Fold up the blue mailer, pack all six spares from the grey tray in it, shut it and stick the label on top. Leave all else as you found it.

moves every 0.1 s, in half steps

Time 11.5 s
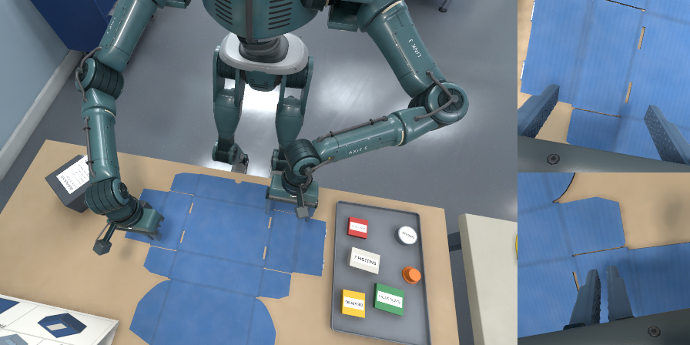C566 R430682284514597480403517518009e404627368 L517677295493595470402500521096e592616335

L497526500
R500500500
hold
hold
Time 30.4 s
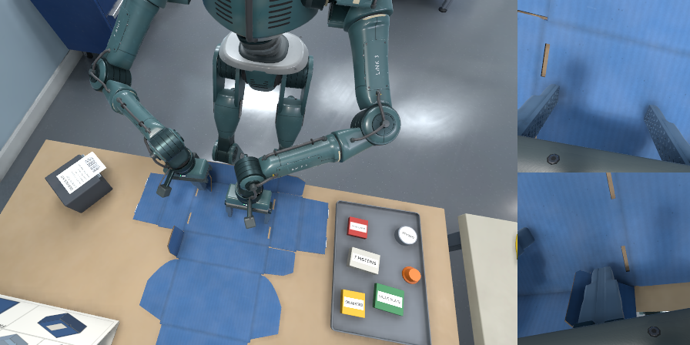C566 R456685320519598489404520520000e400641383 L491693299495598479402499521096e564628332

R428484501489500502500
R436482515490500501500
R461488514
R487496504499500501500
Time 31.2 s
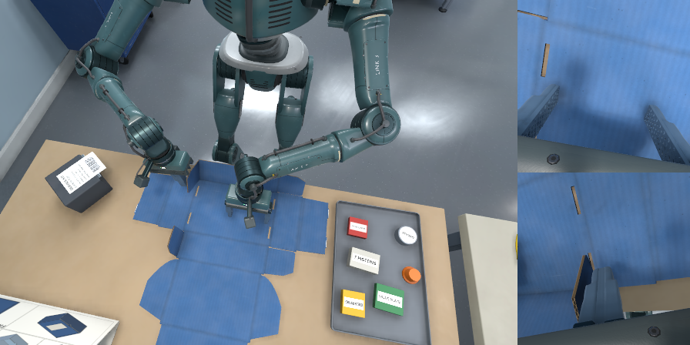C566 R446682322517597483404520518000e391637391 L491693299495598479402499521096e564628332

R492470467503500506530
R485440436504502513500
R486432413503502516500
R489448407506502516500
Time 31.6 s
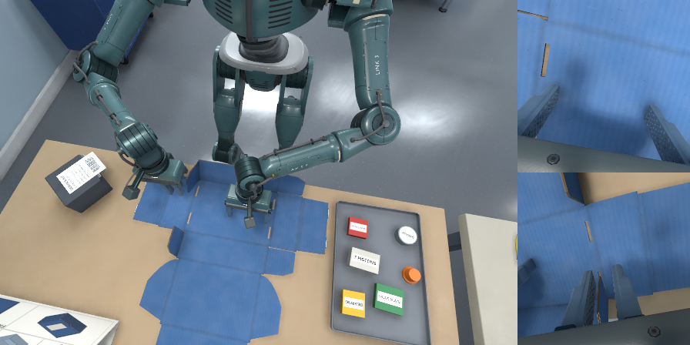C566 R443671310509598485403512519024e395633381 L491693299495598479402499521096e564628332

R492468399505502514500
R494486392502502511500
R496498391502502511500
R498506397502500511500
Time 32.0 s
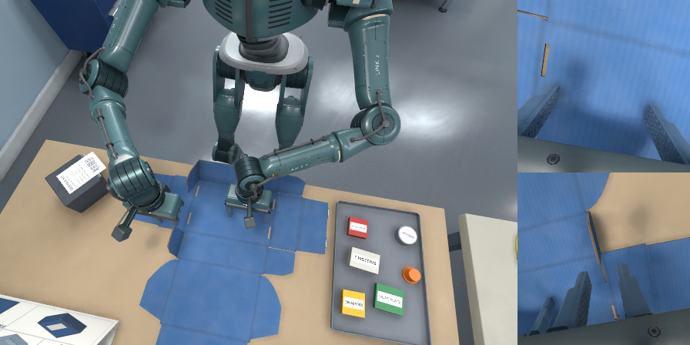C566 R442667288500599488402503521030e409625364 L491693299495598479402499521096e564628332

R499522418500500508500
R497542443
R496560469499500501500
R498564483499500501500
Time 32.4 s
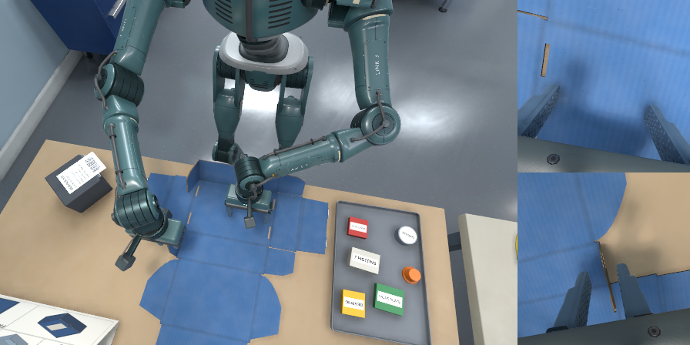C566 R442675278498599489402500521030e421621356 L491693299495598479402499521096e564628332

R499546493
hold
R500506497
hold
hold
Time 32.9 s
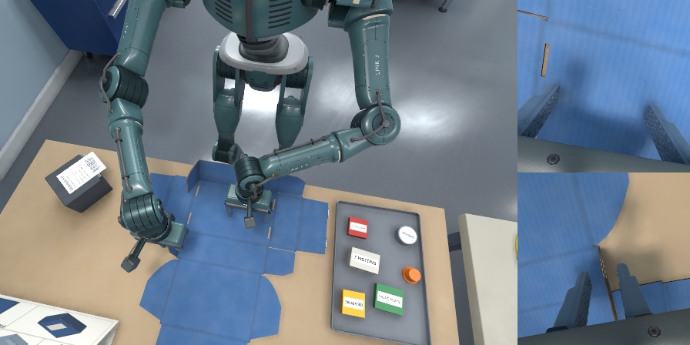C566 R442679278497599488402500521030e422623356 L491693299495598479402499521096e564628332

hold
R500504497
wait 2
R500504494500500500470
hold
R500504494
R499504493
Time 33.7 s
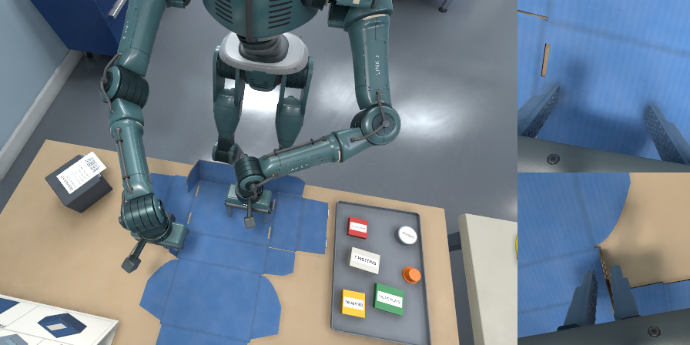C566 R442679277497599487402500521012e423623356 L491693299495598479402499521096e564628332

R499504493503498500500
hold
R496502496500500500500
hold
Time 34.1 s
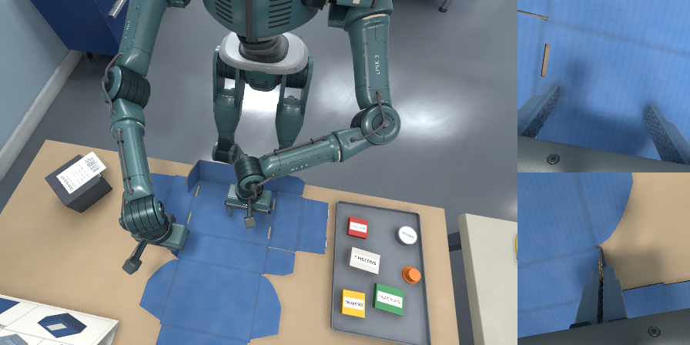C566 R443679277498599488402500520002e424622356 L491693299495598479402499521096e564628332

hold
R501494507497500503508e477502507
R506484522494500503500
R510480532496500501500
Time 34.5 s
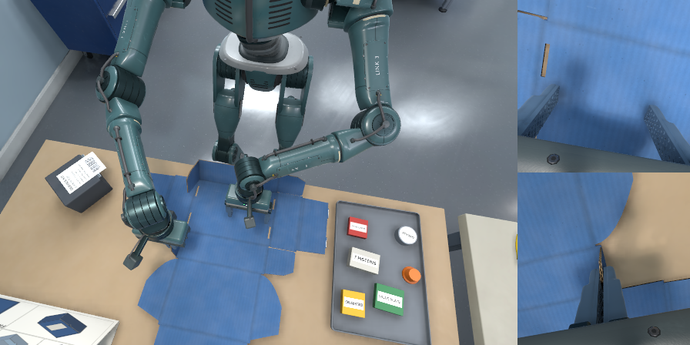C566 R443678279496599485402500520003e419624358 L491693299495598479402499521096e564628332

R511482536497500500508
R511486539496500501500
R513490542494500500500
R513496542496500498500
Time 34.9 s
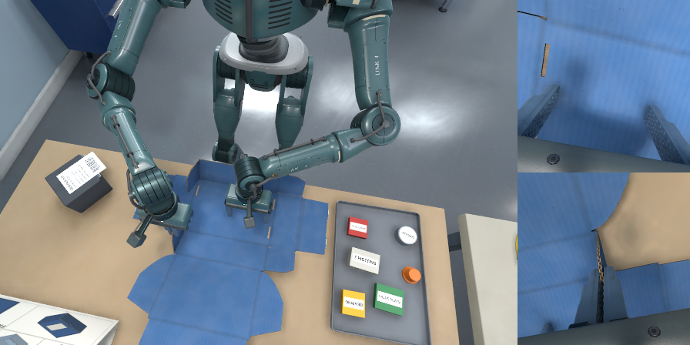C566 R445675287495598479402499521003e411627363 L491693299495598480402499522096e564628332

R513502542497500500500
R513508542497498500500
R513514542496498498500
R512520540496498498500
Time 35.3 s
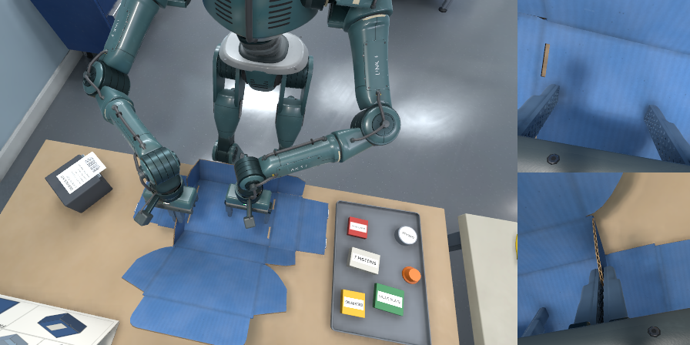C566 R446675295494596474402499522003e406631369 L491693299495598479402499522096e564628332

R512526537497498500500
R512532535497498500500
R511536533
R511538525503504497500
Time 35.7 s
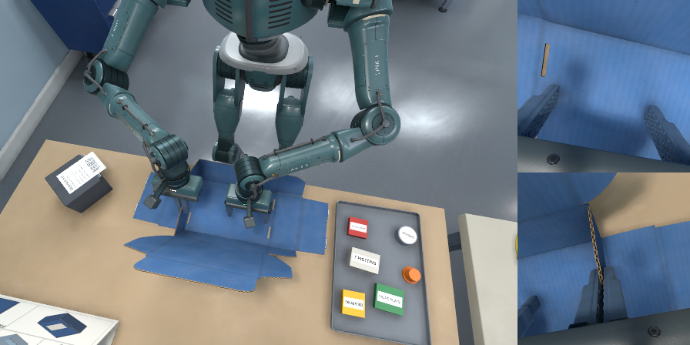C566 R448679302493595470402499522003e403634375 L491693299495598479402499522096e564628332

R515540516510512496500
R515542505517520492500
R516544497522526491500
R513542491522528491500
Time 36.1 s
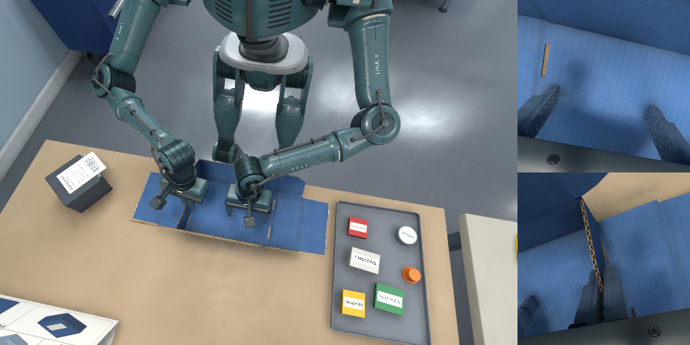C566 R451685305492598480406500535003e407637373 L491693299495598479402499522096e564628332

R510544491519524491500e532504482
R506544492510514493500
R503544492
R502546493
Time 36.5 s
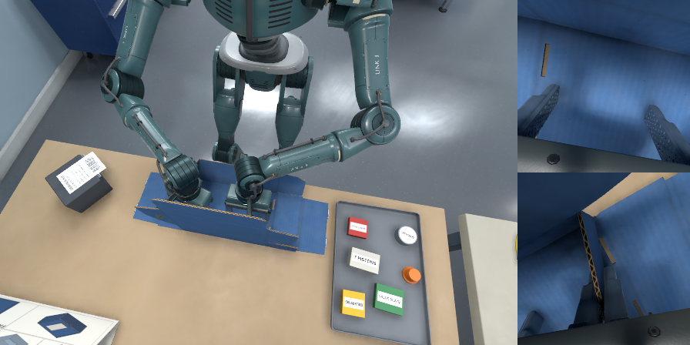C566 R453691304494599488411500546003e412638371 L490693299495598479402499522096e564628332

R497544494
R497536494
hold
hold
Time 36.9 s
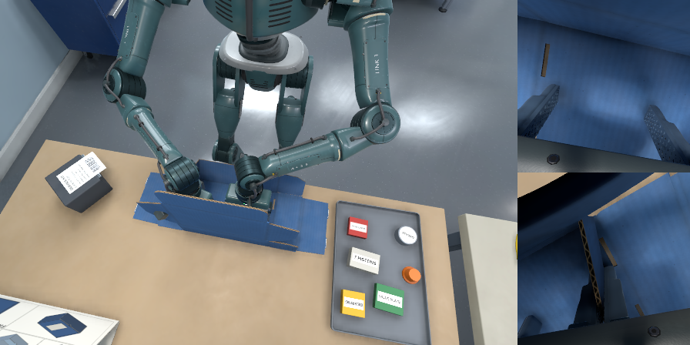C566 R453692304494599488411501546003e413639371 L490693299495597478402499522096e564628332

L506486497503500497460
L509444495503498500460
L508408500501500507460
L512404522502502514460e550464493
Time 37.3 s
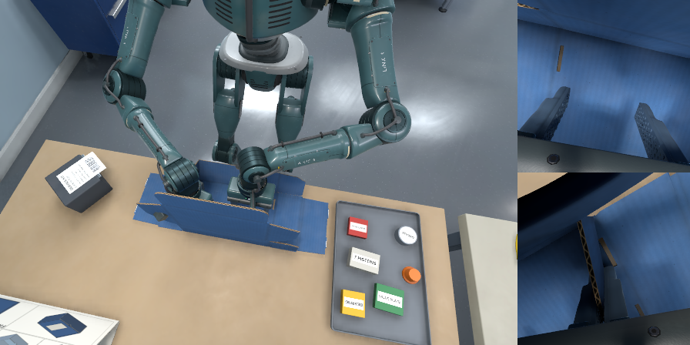C566 R453692303495599488411501545003e413639371 L492680300492598480403497522069e568625331

R496534498501500501500 L515418546502504523460
L515434564503506530460
L514458584504508531460
L512478597506508530460
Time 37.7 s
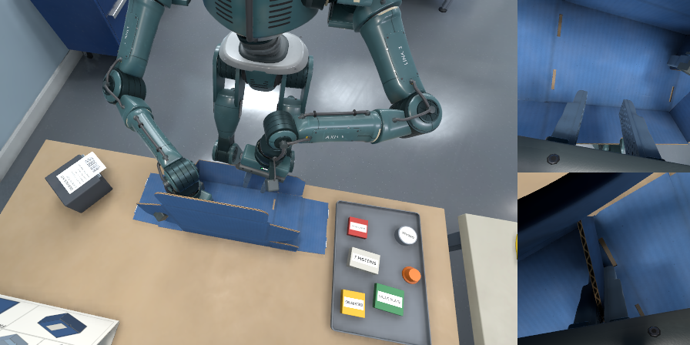C566 R453692303495599489411501545003e413639371 L496667315472594481406477526033e584622334

L507498604507506526462
L505514601507506526500
L500542584506506522500e545526543
L496564558505504514500
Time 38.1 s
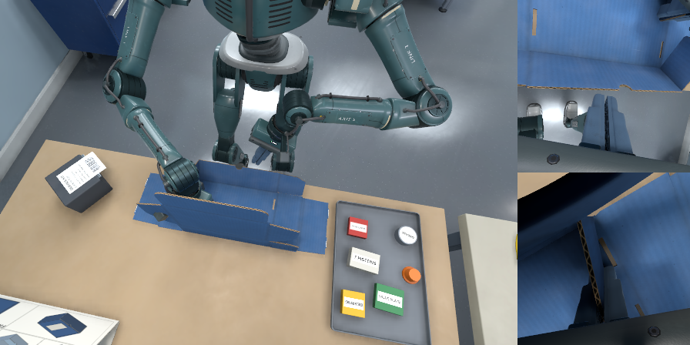C566 R453692303495599489411501546003e413638371 L497672335456589486413461529000e595627343

L491564517504502510500
L488550481503502506500
L486528451
R496534498500500503500 L485512441
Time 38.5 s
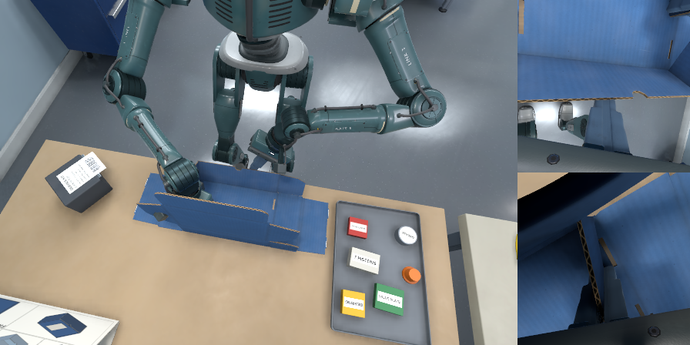C566 R453692303495599489411501546003e413638371 L494680331452587488414457529000e595631346

R496534498490500507500 L490504453
R496534498477498513500 L494504473
R496534498468498518500 L497502484
R496534498466498520500 L496502487
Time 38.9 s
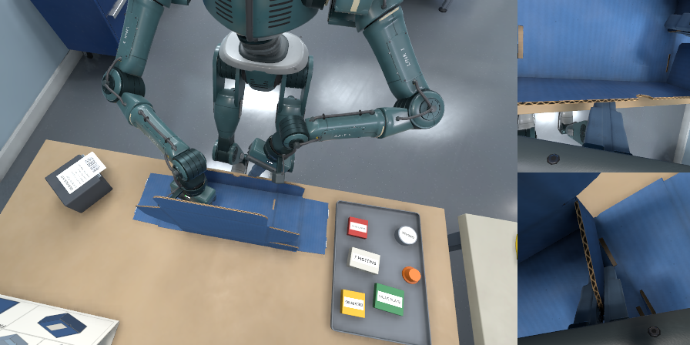C566 R453692303486595473411500546003e411640374 L493680326452587488414457529000e593630344

R496534498469498517500
R497534500472496514500 L499502493
R497534500481496509500
hold
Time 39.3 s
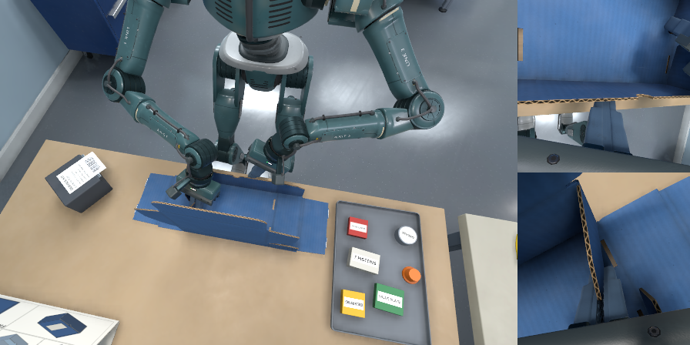C566 R453692303479589459411499545003e410642377 L493680325452587488414457529000e593630344

hold
R497536500497500500500 L543510494498496491500
L588518490494494481500
L612524493493494477500
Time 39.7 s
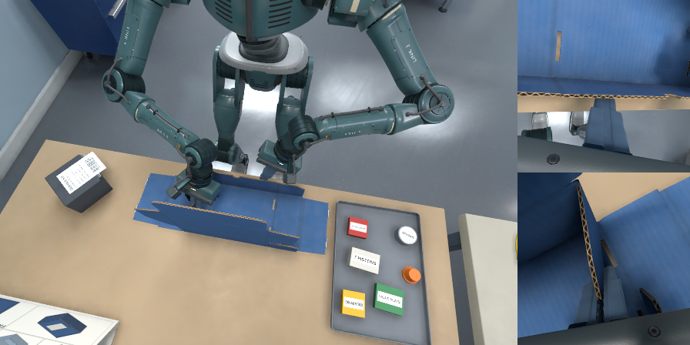C566 R453692303479589459411499545003e410642377 L505682324460590484411465528000e598628346

L611522492493494477500e562464530
L601522487494494478500
L585520477497494481500
L551518464505496488500
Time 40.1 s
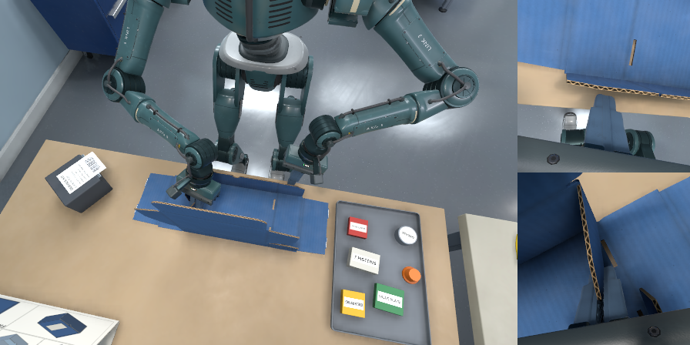C566 R453692303479589459411499545003e410642377 L524686321474594479406479525000e609622352

L518514449510498493500
L492508440513500496500
L476504441513500496500
L464502449511500498500
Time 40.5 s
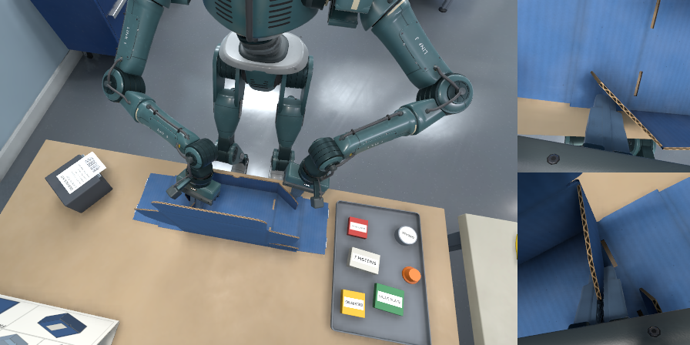C566 R453692303478589459411499545003e410642377 L522687310476596488405479523000e605622347

L454502458511500498500
L445502472511500498500
L439502483511500498500
L438502500509500498500e443506470
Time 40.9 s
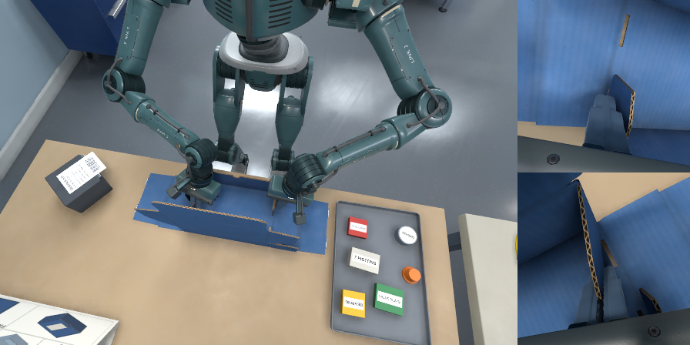C566 R453692303478589459411499545003e410642377 L511687306478597496405479522000e593625340

L440502514509500498500
L449502530509500498500
L457502539510498499500
L468502542507498499500
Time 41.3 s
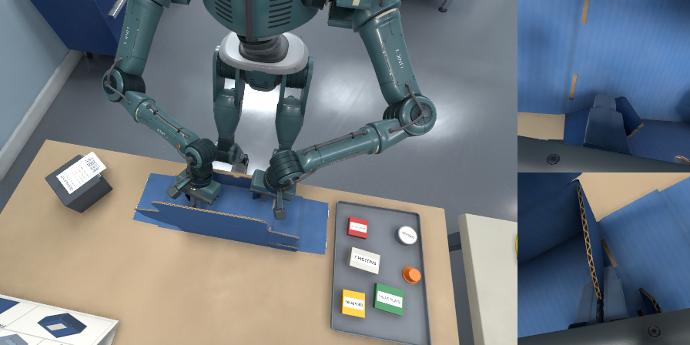C566 R453692303478589459411499545003e410642377 L501687312479598501404479520000e584626336

L478504539507500499500
L489504524
L501502501
L517500471496500501500
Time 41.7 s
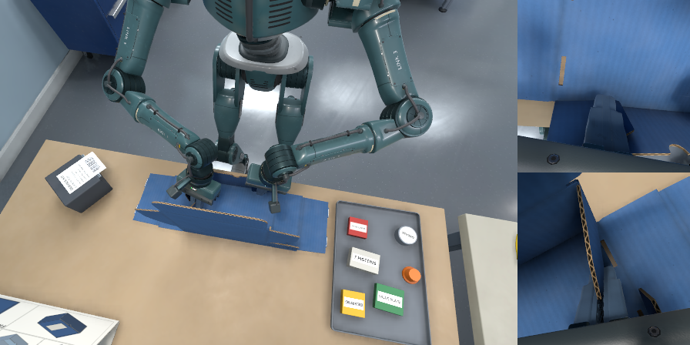C566 R453692303478588459411499545003e410642377 L500687316479598503404479520000e582627336

L538496441490500501500
L561490437489500502500
L572486454488500505500
L573486464491502511500
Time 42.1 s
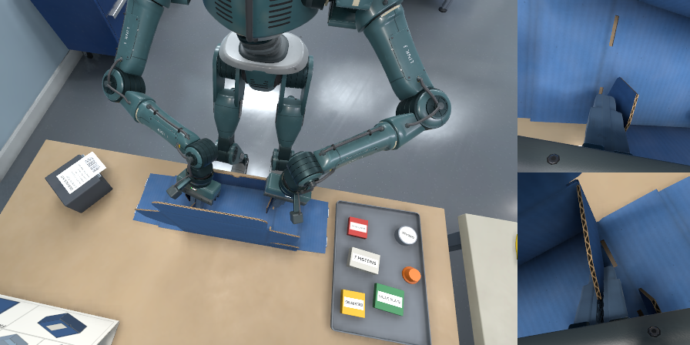C566 R453692303478588459411499545003e410642377 L513684305476597494405478521000e591624339

L563488465495502518500e568476530
L549494453503504527500
L538498441507504534500
L536502435508504539500
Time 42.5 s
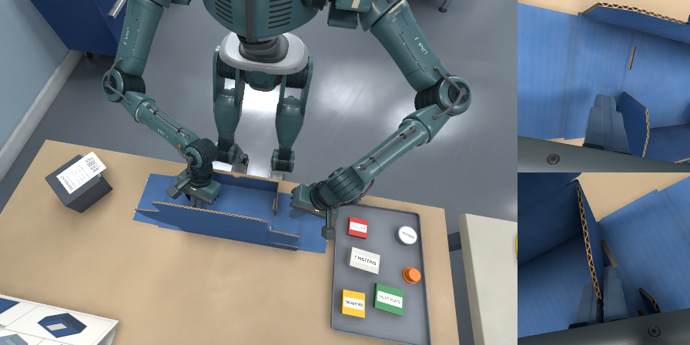C566 R453692303478588459411499545003e410642377 L523682296457590497412458523000e602621345

L536502435508504539500
L535500434507506537500
L530500432505506538500
L515502424502506536500
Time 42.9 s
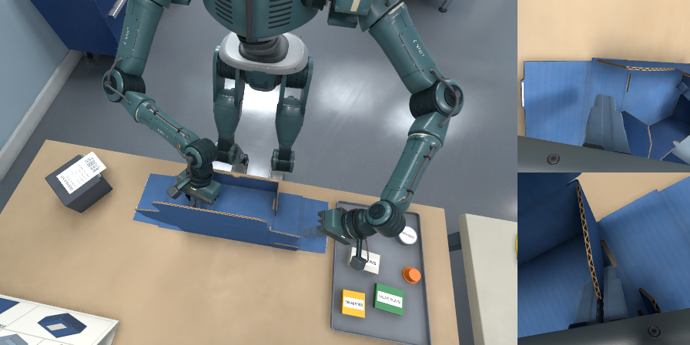C566 R453692303478588459411499545003e410642377 L530682282434575503428435524000e601625346

L499504418501504531500
L476504422500504524500
L458506438499502514500
L445506472498500507500
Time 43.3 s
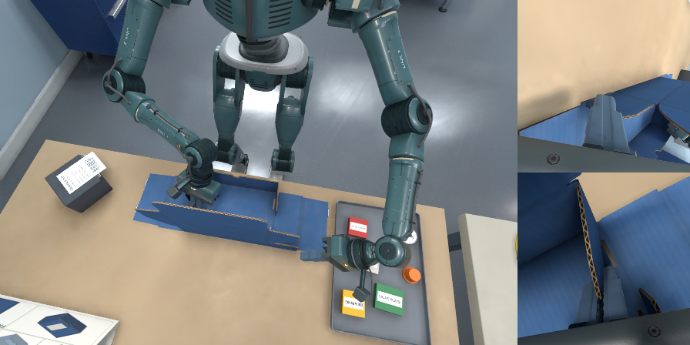C566 R453692303478588459411499545003e410642377 L524682268423563504440424526000e584628337

L446508503497500500500
L464510532493498493500
L483510550486496488500e576504539
L493512561480494483500
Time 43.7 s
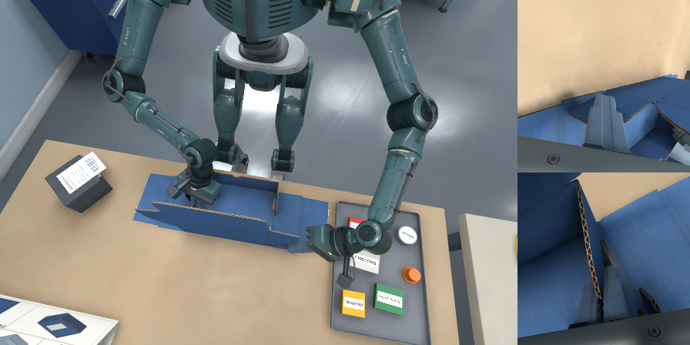C566 R453692303478588459411499545003e410642377 L518683276426567498435430530000e589630341

L491514562476494479500
L479514557477494478500
L468512551480494478500
L455510540484492479500
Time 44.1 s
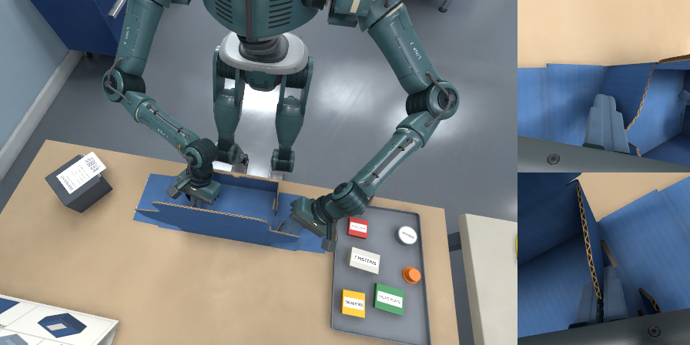C566 R453692303478588459411499545003e410642377 L513685288438577483424447537000e601627347

L446508530487490480500
L441506515487490480500
L439502501486490478500
L438500486486490478500
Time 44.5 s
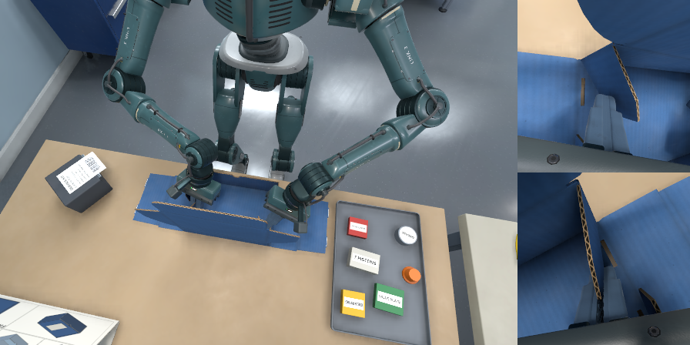C566 R453692303478588459411499545003e410642377 L501686291452583470414463535000e594628343

L443500476487490480500
L455502468490490482500
L465502464491490484500
L479502473
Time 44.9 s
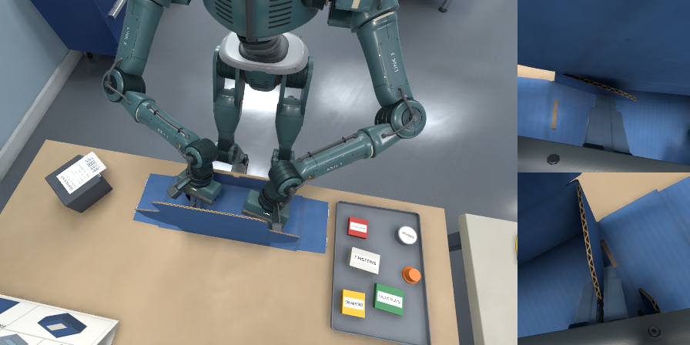C566 R453692303478588459411499545003e410642377 L492685285465585461408476531000e581630337

L493504490
L522502512505506509500
L548500532513512520500
L568496533518514526500
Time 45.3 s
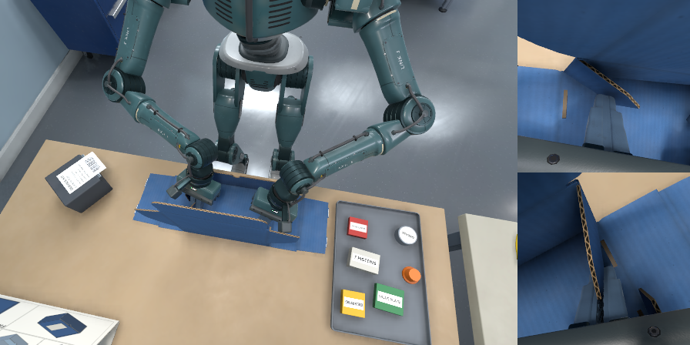C566 R453692303478588459411499545003e410642377 L499685289456584468412467534000e587630340

L573490518520514528500
L571484498518512526500
L566476481517512525500e553470523
L542482481510508518500
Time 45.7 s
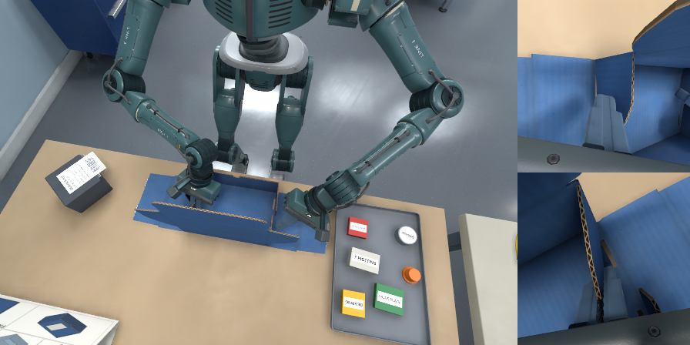C566 R453692303478588459411499545003e410642377 L513680289439577482423448537000e601625346

L516492488
hold
hold
hold
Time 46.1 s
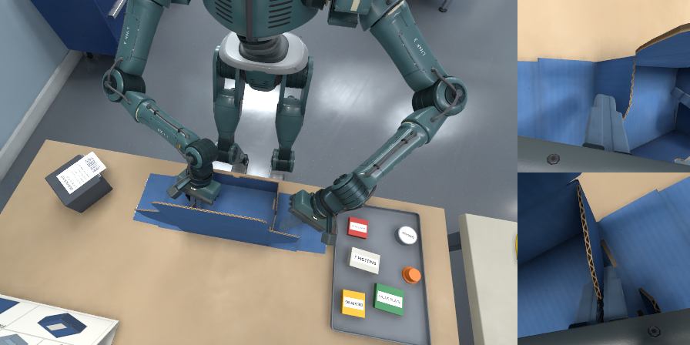C566 R453692303478588459411499545003e410642377 L514680288438576482424446537000e603624347

hold
L499506496
L497506494
hold
hold
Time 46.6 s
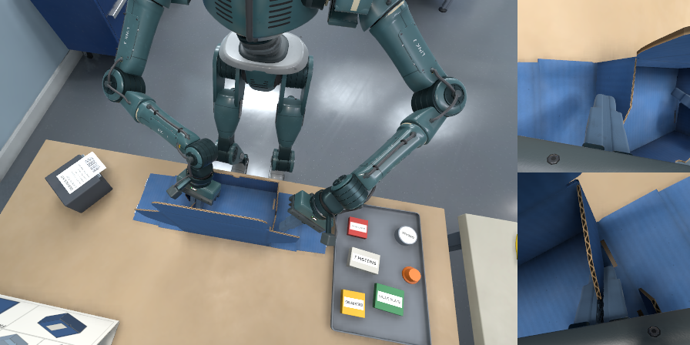C566 R453692303478588459411499545003e410642377 L513680288438576483424446537000e602624347

R497528500499500499490 L541496498507500496500
R497518500 L584488497512498492500
R497512500 L606482496515498492500
R497504500 L602482500516500491500
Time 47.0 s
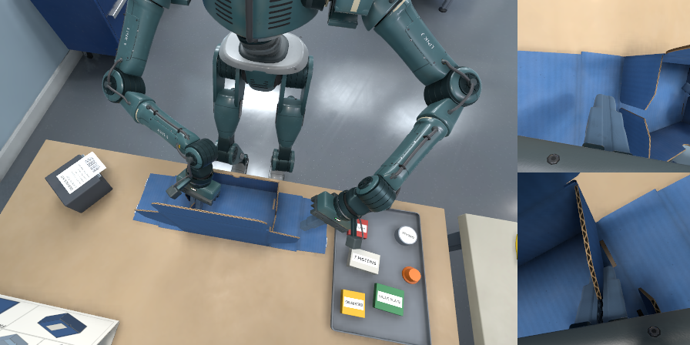C566 R453691303478589459411499546002e410642377 L530678288442580488421447532000e609620350

R497498500497498494500 L603482498516500491500
R496494498495500488500 L602482500516498491500
R496494498492500483500e472496517 L595488501513498491500
R499496499494500478500 L576500501512500492500e514478506
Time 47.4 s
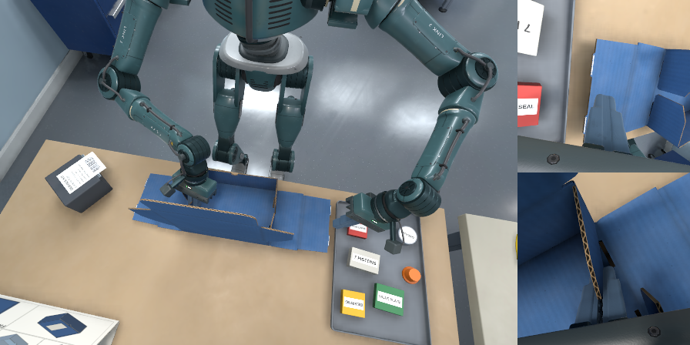C566 R452690303486589456411508545002e406642379 L550675288447585496418450526000e615615354

R497496500494500476500 L542524502509500495500e501494499
R497496500494500476500 L508544503
R497500500497500484500 L477542507
L464522508
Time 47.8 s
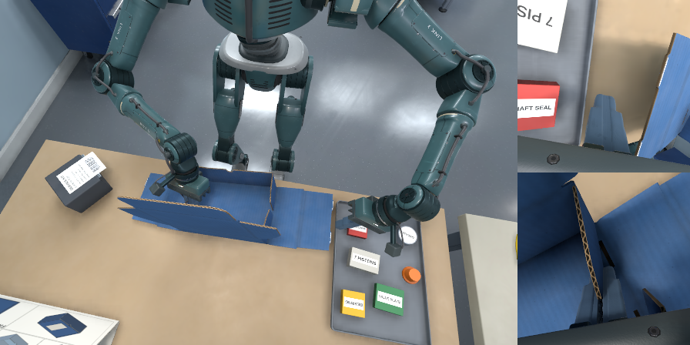C566 R451690303498589455413521545002e401642383 L551681289448586499417450524000e614615354

L457510509
R501500499 L456504510
L459494508
R501502499 L460484506
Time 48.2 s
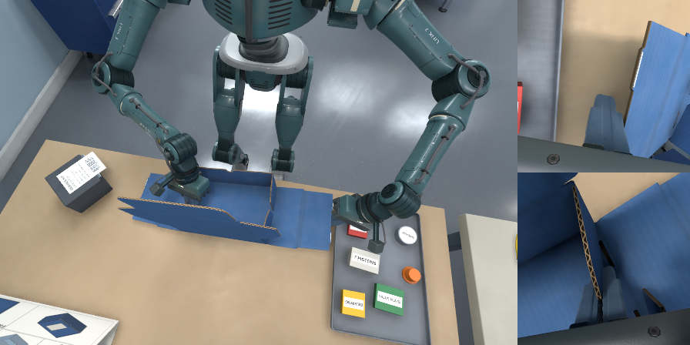C566 R451690303498589455413520545002e401642383 L542681290448586499417450524000e612617352

R503506500498500504500 L460472506
R503510500501500510500 L460462509
R504514499502500514500 L460458509
R503516500501500516500 L459460508499500499500
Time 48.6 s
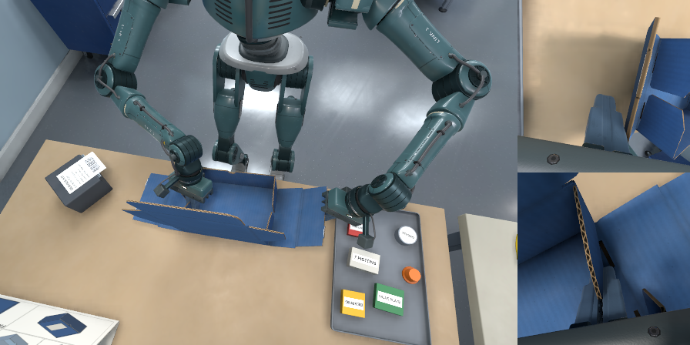C566 R452690303491590457412513545002e404642381 L534673292448586499417450524000e611616350

R503516500499500517500 L457464506496500496500
R503518500498500515500 L456468508493498490500
R503522500498500515500 L454470509494498487500
R503524500498502515500 L453472507492498485500
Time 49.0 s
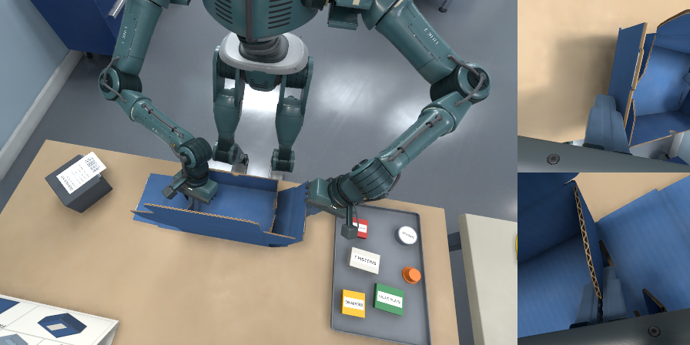C566 R452691303482589459411502545002e407642378 L525666294455589494413458525000e608614346

R501524501498502510500 L450480507491496484500e469490469
R500522500 L449486509488496481500e465490467
L447488510485496481500
L449490509485496481500
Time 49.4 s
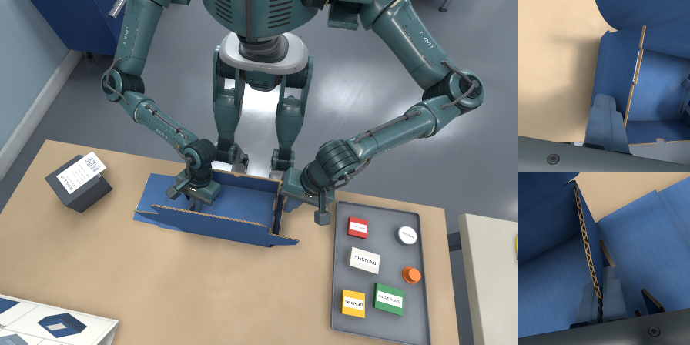C566 R452691303479589460411499545002e409642376 L514663297467593484408472526000e600613340

L467496505491496487500
hold
L500502497
hold
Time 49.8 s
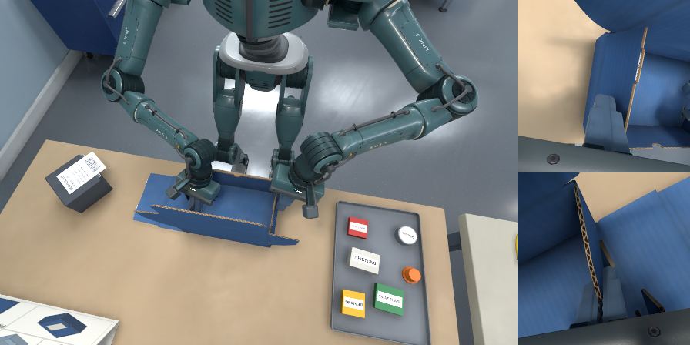C566 R452691303478589460411499545002e409642376 L512663297472594481406477525000e596613337

L500502497500502500540
L507502493500500497540
L516502488499498496540
L519502483496498496540
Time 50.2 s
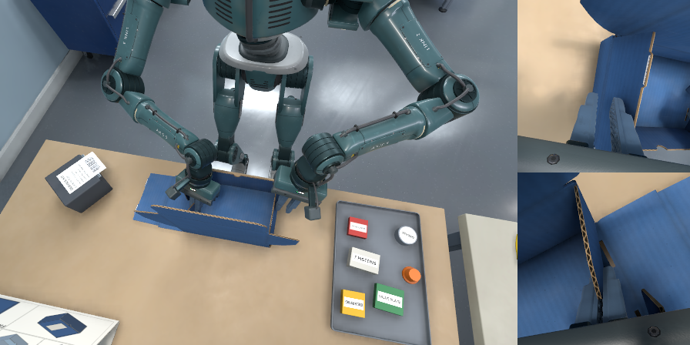C566 R453691303478589460411499545002e409642376 L514663296473594480406479525020e597612337

L519502483496498496540
L518502484496498496540
L515502487495498494536
L495504494491498490500
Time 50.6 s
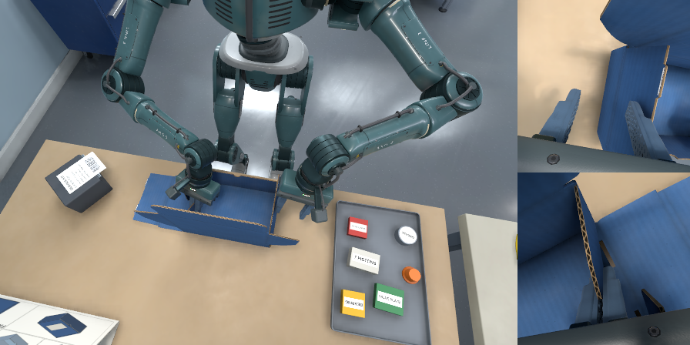C566 R453691303478589460411499545002e409642376 L517663293477594476405483525056e598612338

L472506501487496485500
L456514508482494484500
L454524509481492485500
L460536509482494489500
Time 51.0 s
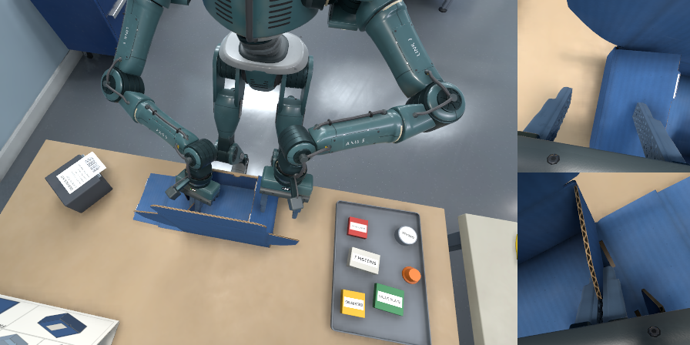C566 R452691303479589460411499545002e409642376 L510666295490593464402497521069e589614333

L467546508485496495500
L480556505489500499500e482524500
L493560501493500501500
L509560498496500501500
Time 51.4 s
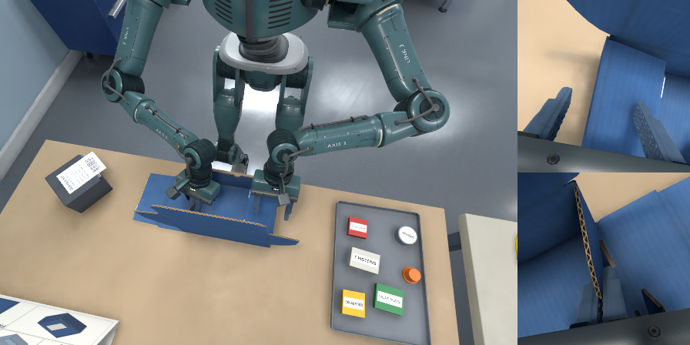C566 R452691303478589460411499545002e409642376 L506676295491589456402500520069e585619333

L514564495
L512568492
L506568489
L500546492
